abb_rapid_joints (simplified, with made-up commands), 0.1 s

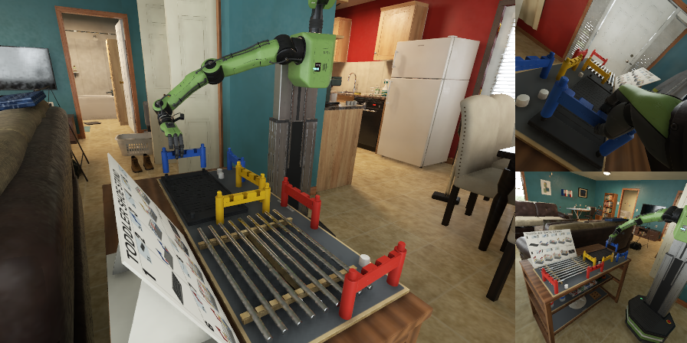R joints -44 70 36 64 62, 193 -676 118, 22 4 -98, 95 21 22, 12, tips 15 40 125, 21 68 127, 3 66 131, -10 40 66. Torso joints 766. Base. Camera 1318 -725 441, -89 32 -34, 33 94 3
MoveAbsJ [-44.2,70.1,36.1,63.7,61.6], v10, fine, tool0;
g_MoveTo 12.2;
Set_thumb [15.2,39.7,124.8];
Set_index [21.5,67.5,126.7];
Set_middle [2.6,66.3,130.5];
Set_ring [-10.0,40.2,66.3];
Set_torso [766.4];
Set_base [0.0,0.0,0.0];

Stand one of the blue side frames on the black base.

MoveAbsJ [-44.2,70.1,36.0,63.8,61.6], v10, fine, tool0;
g_MoveTo 0.0;
Set_thumb [16.6,64.3,114.4];
Set_index [20.8,54.5,123.4];
Set_middle [3.5,55.3,127.0];
Set_ring [-10.0,40.2,66.6];
Set_torso [763.6];
